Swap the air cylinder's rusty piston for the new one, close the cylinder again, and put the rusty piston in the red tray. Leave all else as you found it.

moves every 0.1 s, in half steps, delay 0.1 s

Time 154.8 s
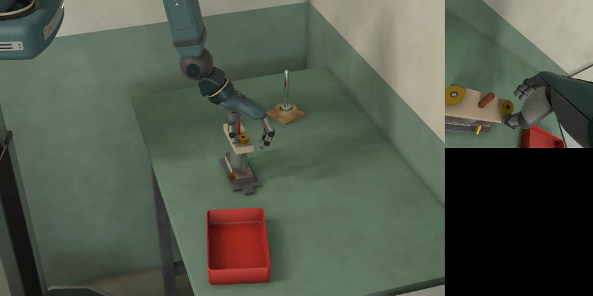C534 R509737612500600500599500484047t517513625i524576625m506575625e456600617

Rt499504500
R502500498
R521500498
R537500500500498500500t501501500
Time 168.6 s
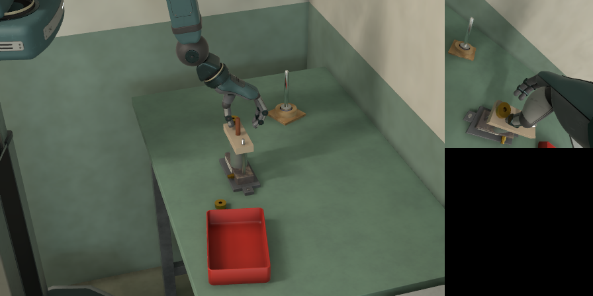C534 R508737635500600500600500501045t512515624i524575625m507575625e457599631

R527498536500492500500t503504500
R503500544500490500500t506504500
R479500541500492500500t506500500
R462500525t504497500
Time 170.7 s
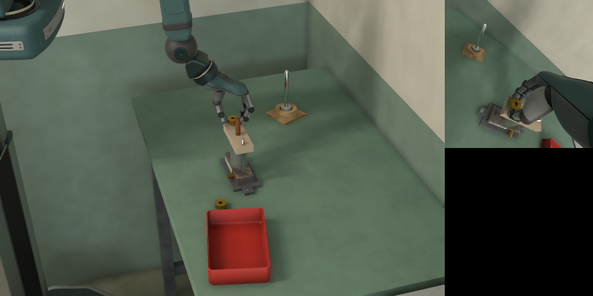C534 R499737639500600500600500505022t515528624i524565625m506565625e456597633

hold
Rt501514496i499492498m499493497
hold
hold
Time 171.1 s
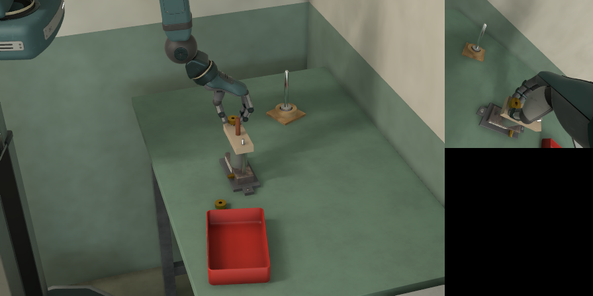C534 R499737639500600500600500505019t515529624i524564625m506563625e456597633

R500478500
R497460504
R490462516500496500500
R480484535500490500500
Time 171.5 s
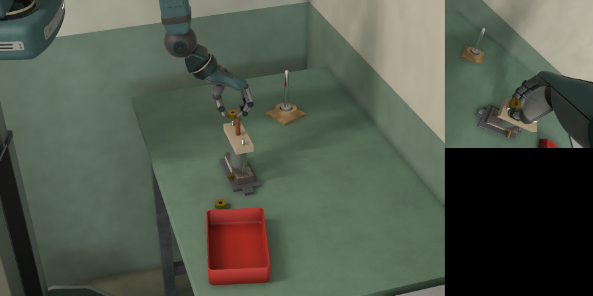C534 R498731640500600500600500505019t515529624i524564625m506563624e454592634

R474516556500486500500
R467546569500482500500
R465570570500482500500
R468584565500484500500
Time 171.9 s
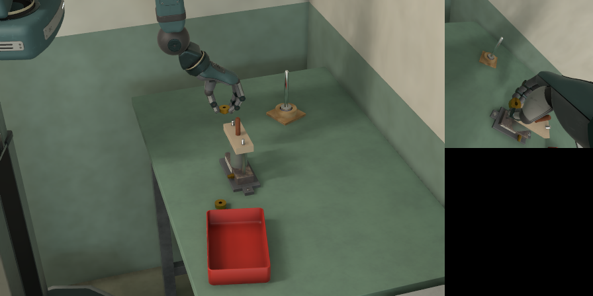C534 R493737651500600499599500515019t515529624i524564625m506563624e454595640

R472596554500486500500
R479598543500490500500
R486592528502494500500
R493578515t500511497i499494499m500496499
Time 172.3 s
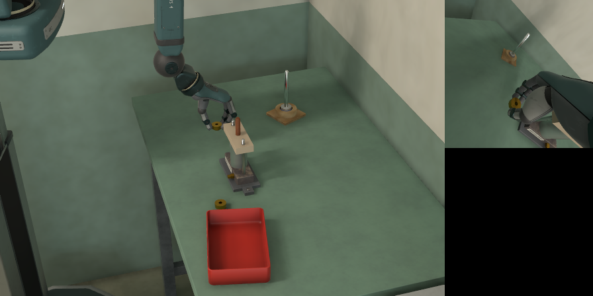C534 R488759661500600500597500525019t515529624i524564625m506563624e459618650

R495558505500498500500t500504499i500498499m500498499
R498540502t500499500i500501500m500501500
R500520500t500497500i500503500m500503500
Rt500495500i500505500m500505500
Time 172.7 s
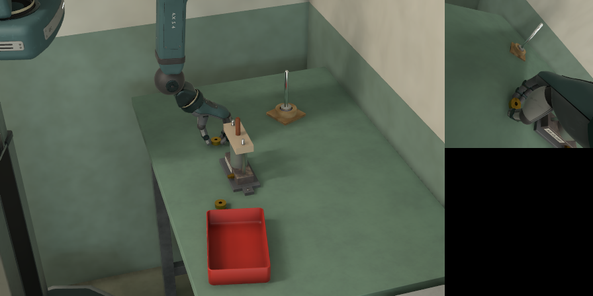C534 R487768662500600500597500525023t515527624i524566625m506565625e460627651

R500500500t500494500i500506500m500506500
Rt500496500i500504500
hold
Rm501501500
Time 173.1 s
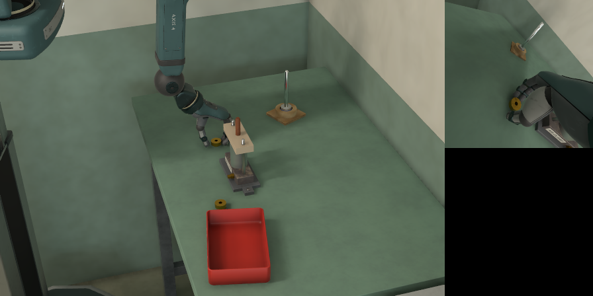C534 R487768662500600500597500525034t515522624i524571625m506571625e460627651

R500494500t500494500i500505500m501506500
R500470500t500486500i500514500m500514500
R502442498
R503414495498498498500
R504398489495494497500m500503500
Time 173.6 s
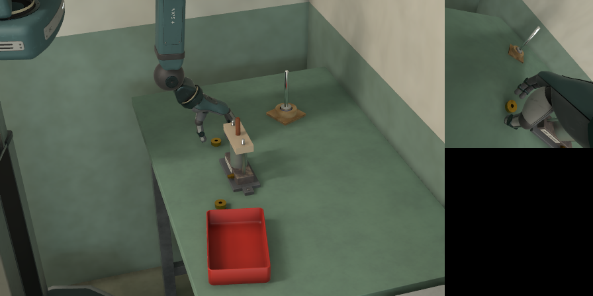C534 R487760662500600500597500525058t515510624i524584625m506584625e459617651

R508392479491492496500
R515396466489492496500
R523408448485492495500
R531424431485496495500
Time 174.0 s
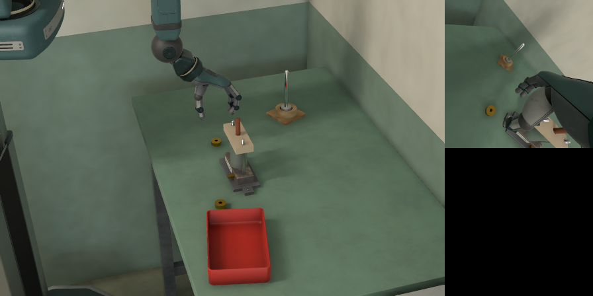C534 R490738657504600493595498531062t515508624i524585625m506585625e454596645

R538450414485500495500
R542478405487504495500
R542506405488508498500
R536526414492510498500t500502500
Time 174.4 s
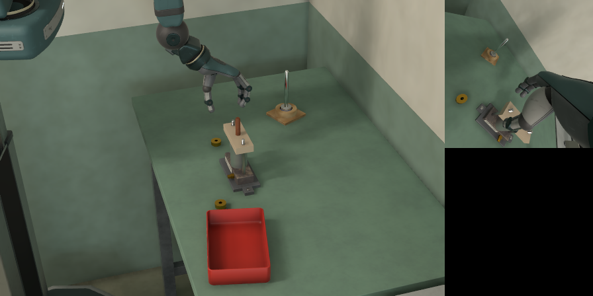C534 R498729639508598483595498530062t515508624i524585625m506585625e453591633

R524540442t501508500i500496500m500497500
R512548470498504500500t500506500i500495500m500495500
R504548489t500504500i500495500
R501540496i500499500m500499500
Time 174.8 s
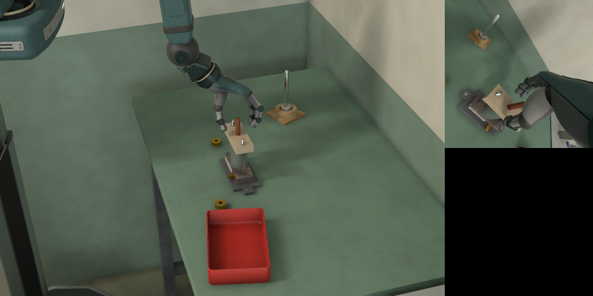C534 R502738629507598480597499526052t515514624i524581625m506582625e457600629

R500524500t500509500i500496500m500497500
Rt500499500i500499500m501500500
Rt500506500i500496500m500496500
Rt500498500i500495500m500495500
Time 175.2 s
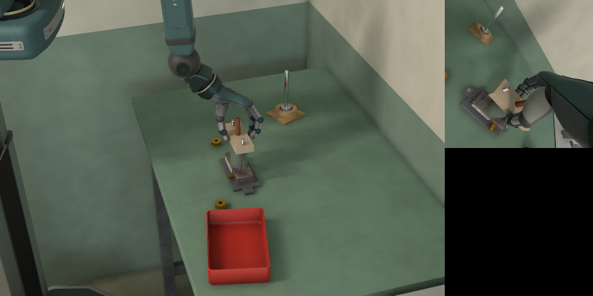C534 R502742629507598479597499526047t515517624i524579625m507580625e458603629

hold
Ri500495500m500495500
Ri500501500m500495500
R498500500i500501500m500495500
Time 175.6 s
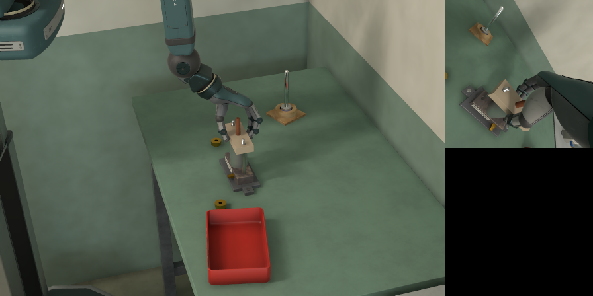C534 R502742629507598479597499526043t515516624i524574625m506575625e458603629

Rt500504500i500498500m500499500
Rt501514498i499492499m500495498
Rt502523496i499488498m500490497
Rt502524494i499487497m500488496
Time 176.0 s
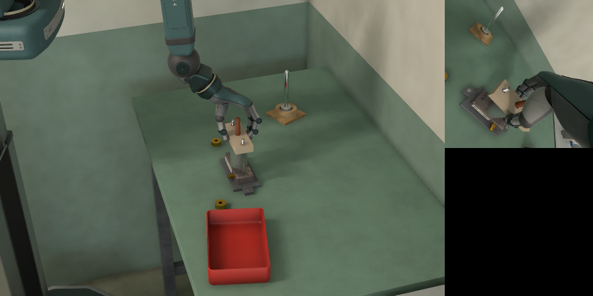C534 R502742629507598479597499526039t515519624i524573625m507573625e458603629

Rt502525494i499486497m499486496
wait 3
R500474500
R500448500
R500428500
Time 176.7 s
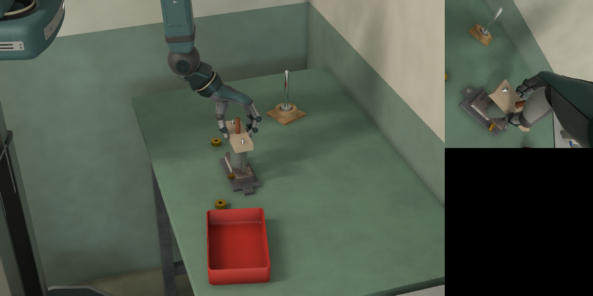C534 R502738629507598479597499526038t515519624i524572625m506572625e457599629

R498422500
R502426502
R506438511500496500500
R515466536500492500500
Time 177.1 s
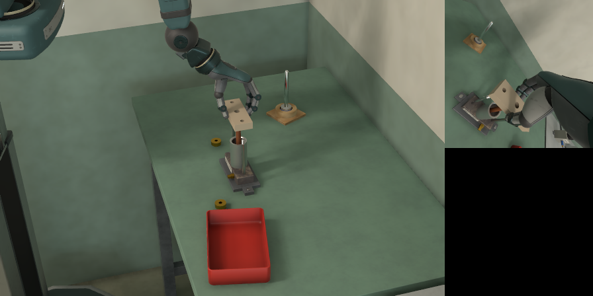C534 R502723630507598480596499527038t515519624i524572625m506572625e450586629

R524494560500486500500
R534522581500482500500
R538542590500480500500
R536558591500482500500
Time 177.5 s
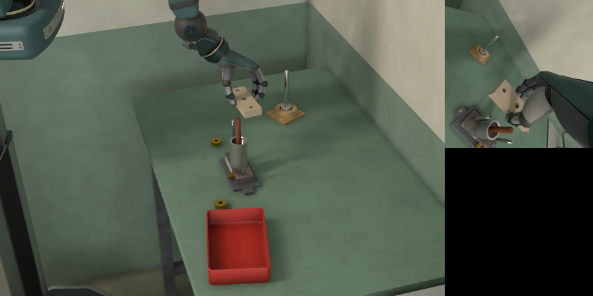C534 R509726644509598480593499538038t515519624i524572625m506572625e452590638

R531568586500484498500
R527580577500486498500
R523590566500488500500
R520598553500492500500
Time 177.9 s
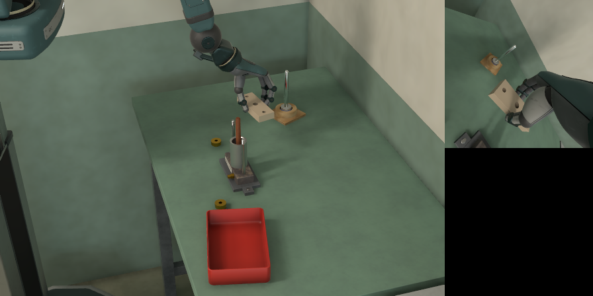C534 R515743660511598481588499547038t515519624i524572625m506572625e458607647

R514600542502494498500
R507594526500496498500
R503582513t501519496i499490498m500490497
R501562504t500507499i500497499m500497499
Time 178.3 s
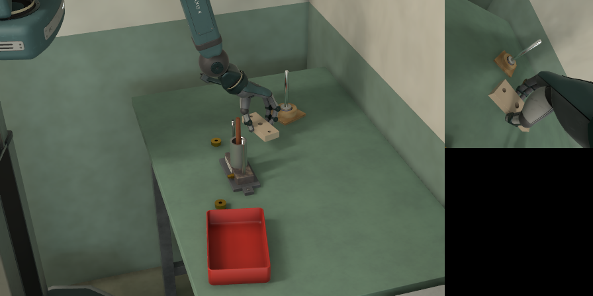C534 R517760666512598482587499550038t515519624i524572625m506572625e460623650

R500542502t500499500i500501500m500501500
R500520502t500497500i500503500m500503500
Rt500495500i500505500m500505500
R498500500t500493500i500509500m500509500
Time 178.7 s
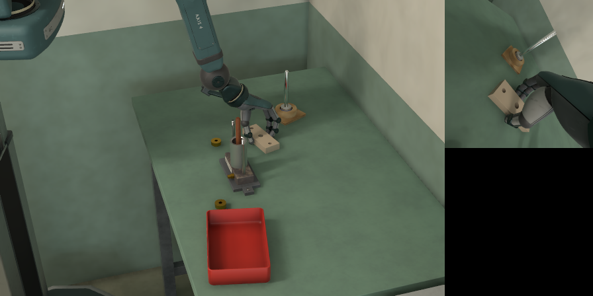C534 R517768666512598482586498550045t515515625i524575625m506575625e460633651

R498500500500500500500t500496500i500507500m500507500
Rt500499500i500504500m500504500
hold
hold
R500474498
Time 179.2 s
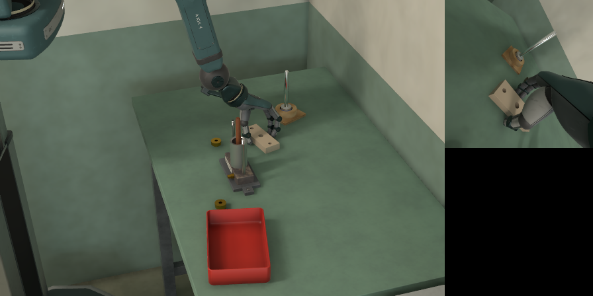C534 R517768666512598482586498550055t515512625i524582625m506582626e460633651

R500444498t500507500i500494500m500494500
R500414492502504500500t500502500i500498500m500497500
R493402484506510501500t501508499i499496500m500496499
R488396469510518502500t500504500i500495500m500495500
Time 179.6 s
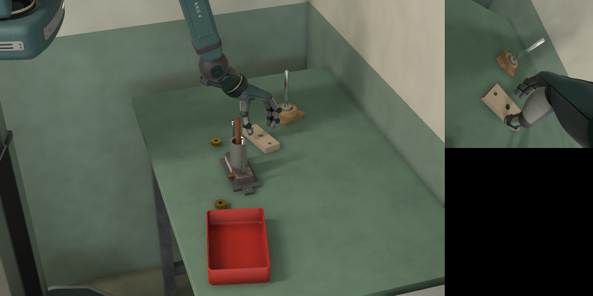C534 R517758666512598482587498549048t515515625i524578625m506578626e460623651

R483400456512524502500t500504500i500495500m500495500
R478408440514528501500t500503500i500495500m500495500
R472420429516532501500t500504500i500495500m500495500
R468432420516534501500t500504500
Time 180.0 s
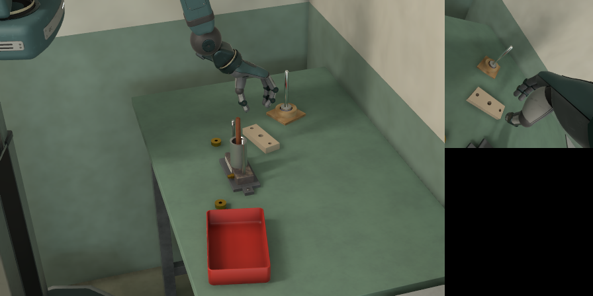C534 R514737658510599489594495535038t515520624i524573625m506573625e457602645

R467442413514536501500m500498500
R464456407512534500500t501512497i499493498m500494498
R464470407510532500500t500503499i500498499m500498499
R470492420506526499500t499499500i500501500m500501500
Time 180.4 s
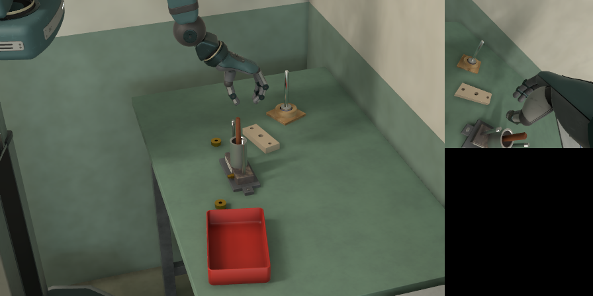C534 R506724639508600498599492507023t516528623i524566625m506567624e451588632

R478514440502518500500m500503501
R487536467
R497548487500502500500
R499548496
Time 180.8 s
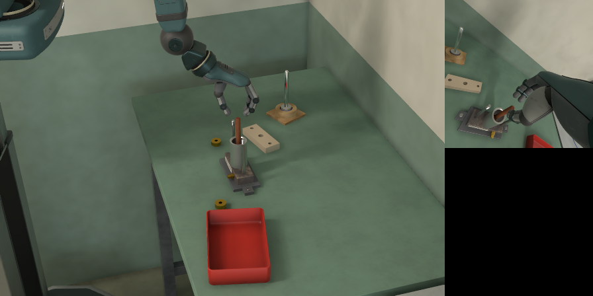C534 R501728629508600500600492496029t515525624i524569625m506569625e454592627

R500540498500500500500
R500524498
hold
R500500500
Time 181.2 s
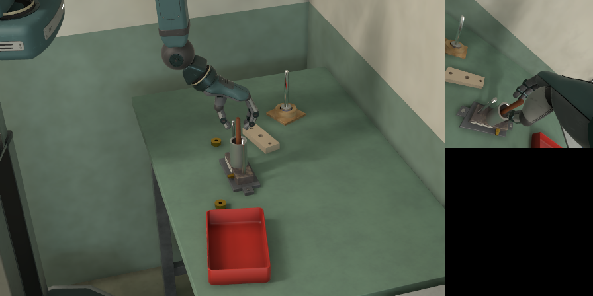C534 R502735629508600500600492496029t515525624i524569625m506569625e456597627

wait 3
Rt500501500
R500500500t501505500i500498500m500498500
Rt500504500i500496500m500496500
Rt500504500m500496500
Rt500503500i500496500m500496500
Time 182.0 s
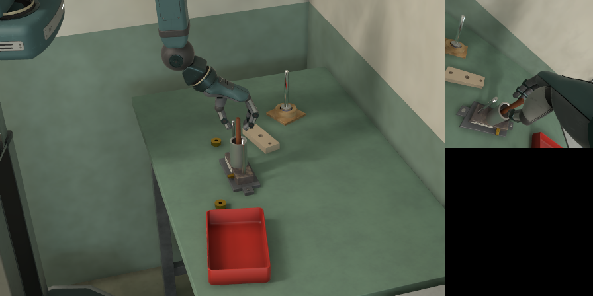C534 R501735629508600500600492496023t515528624i524566625m506567625e456597627

Rt500503500i500496500m500496500
Rt500503500i500496500m500496500
Rt500503500i500496500m500496500
Rt500503500i500496500m500495500
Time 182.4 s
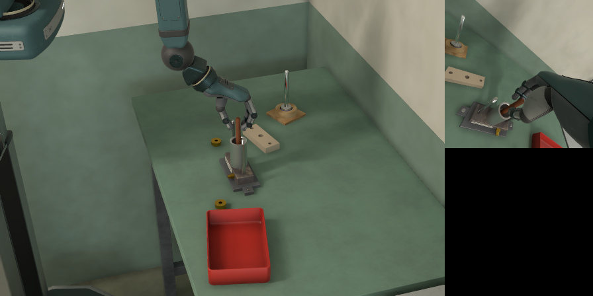C534 R501735629508600500600492496015t515532624i524562625m506562625e456597627

Rt500503500i500496500m500495500
Rt500503500i500496500m500495500
Rt500503500i500495500m500495500
Rt499503500i500495500m501500500
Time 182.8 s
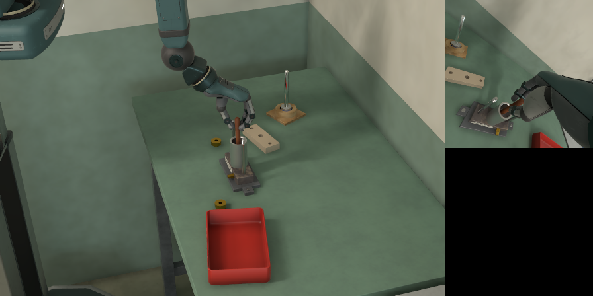C534 R502735629508600500600492496007t516535624i524557625m506557625e456597627

Rt499498500i500495500m500501500
Rt500501500i500499500m500498499
Rt501506498i499499499m499495498
Rt501510498i499499499m499494498
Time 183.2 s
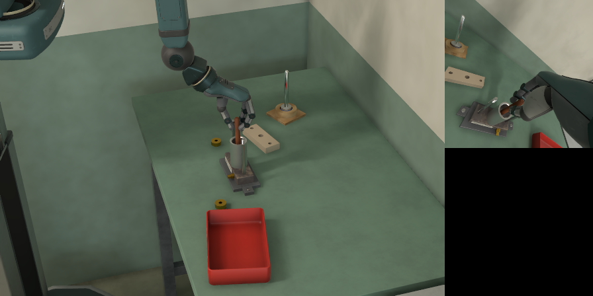C534 R501735629508600500600492496006t515534624i524554626m507556625e456597627

Rt501509497i499498499
Ri499497499m500495498
R500500500i499496499
hold
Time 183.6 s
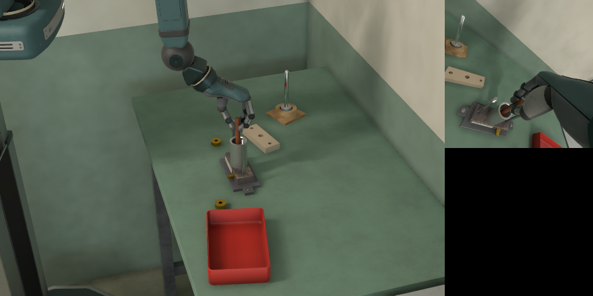C534 R501735629508600500600492496003t516537624i524554625m506555625e456597627

Rt500508498
R500496500m500494498
R500478500
R500454500t500509497
R500432500
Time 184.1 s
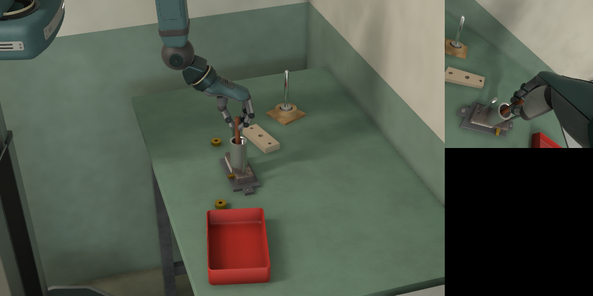C534 R502732629508600500600492496003t516536624i524554625m507555626e454593627

R500422500t500510497i499496498m499494497
R500418500t500511497
R498420500
R499432496t499511496
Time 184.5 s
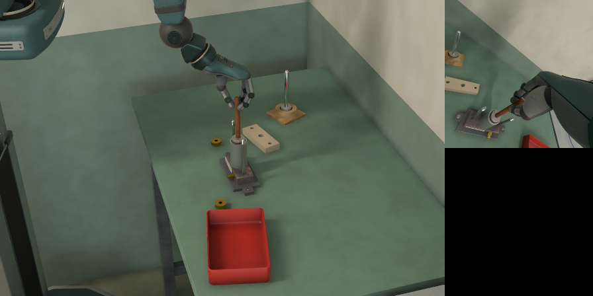C534 R502716629508600500600492496002t516537624i524553625m506555626e446579627

R499446485500502500500t499510496
R497464465500506500500
R497478444498510500500
R494494421496512501500
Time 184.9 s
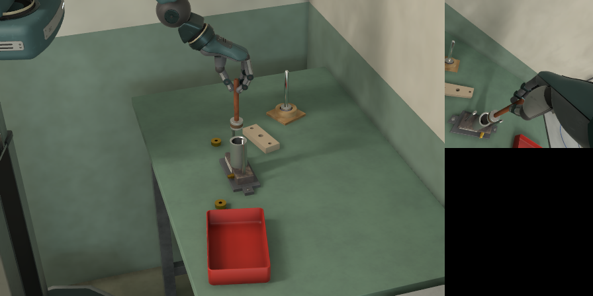C534 R501706624508600499599492493002t516537624i524554625m506555626e440572624

R493504407492512500500
R491512396488510500500
R492516392486508499500
R490520390484506501500
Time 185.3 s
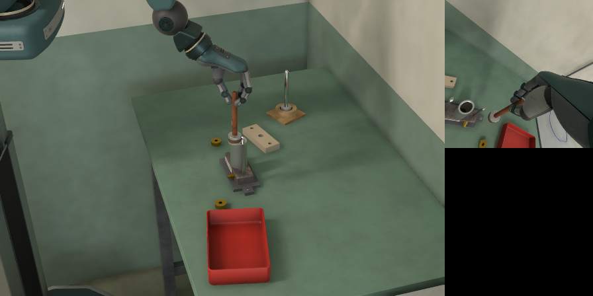C534 R500708605508599492599491486002t516537624i524554625m506555626e440574614

R490524390481504502500
R490528390481502502500
R492528392481502502500
R492530392481502502500
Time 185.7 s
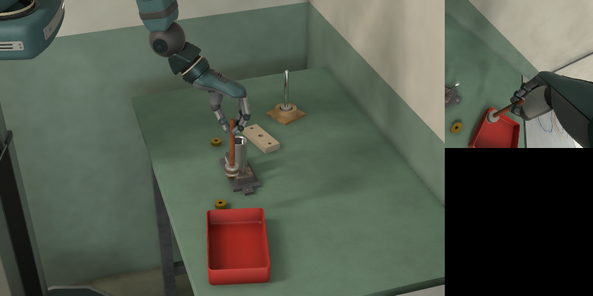C534 R498712585506598481598491484002t516537624i524554625m506555626e441579606

R490532394483504505500
R490534394485504505500t498510497
R491534398487506503500
R493532409491508502500
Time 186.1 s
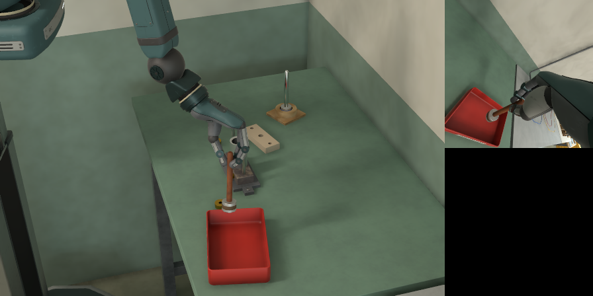C534 R497720561502595469598492483002t516537624i524553625m506555626e441589591

R494528423494508501500
R494522442496506501500
R494516458498506502500
R495508476
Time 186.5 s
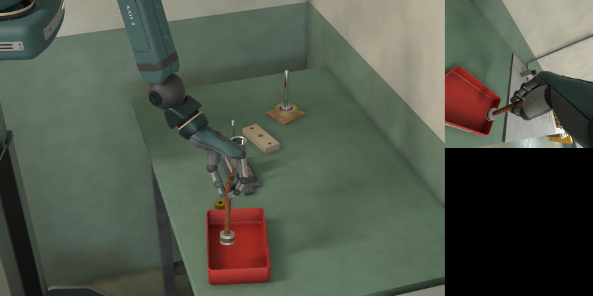C534 R495726546500594465597492478002t516537624i524553625m506555626e441595585

hold
hold
hold
R502520500
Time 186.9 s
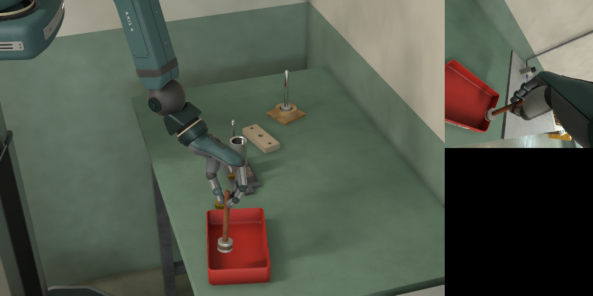C534 R495726544499594465597493477002t516537624i524553625m506555626e441596584

R504544501
R505558503
R505558505500498500500m500493496
R504552509
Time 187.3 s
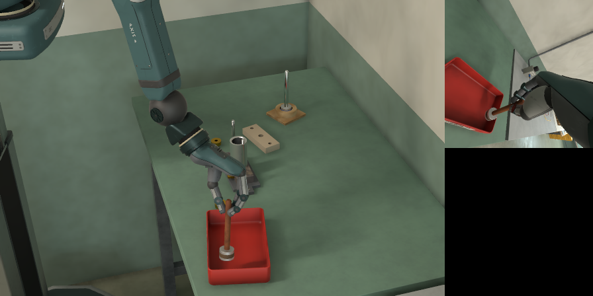C534 R496735544499594465597493478002t515537624i524553625m506555626e444605583

R505546515
R508534530504498501500
R511528547508498502500
R509534557509498504500
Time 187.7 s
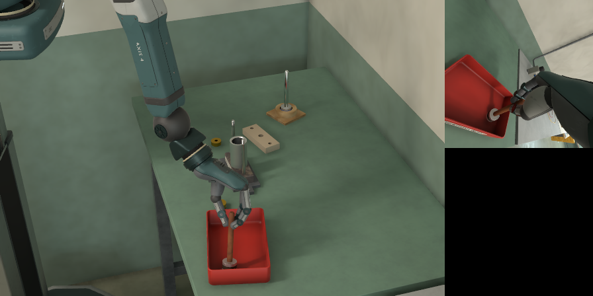C534 R498743549500594467598493479002t515537624i524553625m506555625e447611584

R509546557511498504500
R508556551511498504500
R509560545509498504500
R505562536505498503500
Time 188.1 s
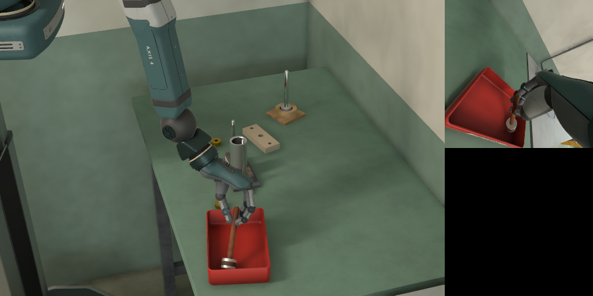C534 R499753560498596474598497480004t514536624i524555625m506555625e451618588

R504562527504496503500t500509497i499496498m500495498
R503554517t500504499i500498499m500499500
R502542511502498502500t501500500i500501500m500502501
R501522506t501497500i500504500m500505501
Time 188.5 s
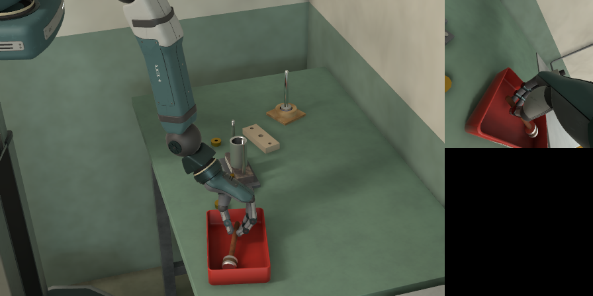C534 R500765564496597476598499482002t514537624i524554625m506553624e453629589

Rt501489500i501512500m500511500
Rt502491500i500511500m500511500
R502500500t501495500i500507500
Rt501500500i499501500m500502500
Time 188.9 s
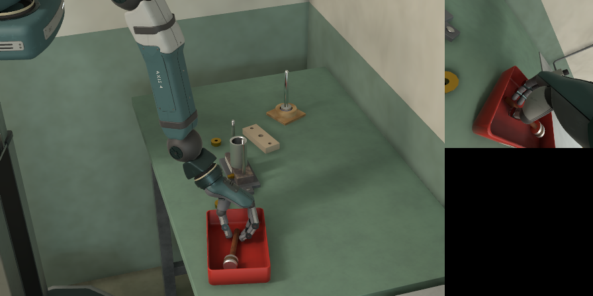C534 R500767565496597476598500483023t515527624i524566625m506565625e453630590

hold
R500496500t500497500i500503500m500503500
R500472500
R500446500t500497500
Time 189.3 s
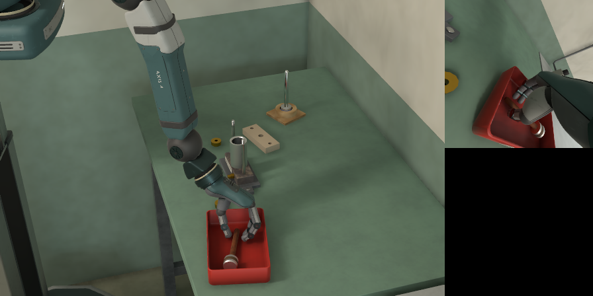C534 R500766565496597476598500483026t515526624i524567625m506567625e453628590

R502424502
R502420511500498500500
R509420535500494500500
R516426559502490500500
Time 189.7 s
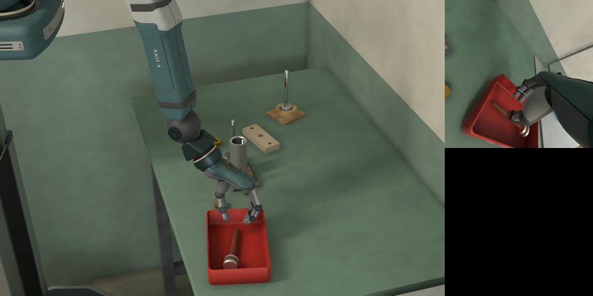C534 R500751567497597476599499484030t515524624i524569625m506569625e452612592

R522436580502486500500
R526446593504484499500
R528454602504484499500
R529460604504484499500
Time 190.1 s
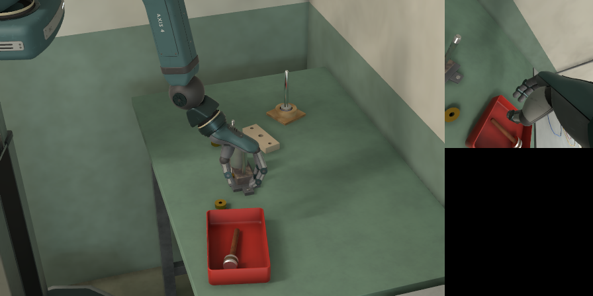C534 R505738583500597477600499494030t515524624i524569625m506569625e453600604

R529466606507486497500
R529470608507486497500
R530472609507486497500
R530474609509486498500
